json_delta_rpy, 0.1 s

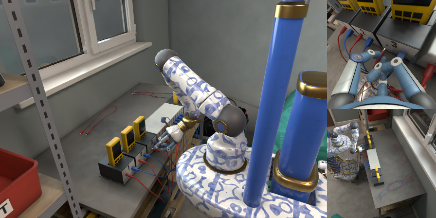R 400 -76 812, 59 58 -56, 14 -76 -63, 11, tips 0 -9 143, -18 -10 95, -5 9 146. Base. Camera -63 696 1501, 42 -78 -47, -89 -46 -4

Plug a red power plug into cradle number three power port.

{"arm": {"position": {"x": 0.8, "y": -0.1, "z": -0.2}, "grip": 0.05}}
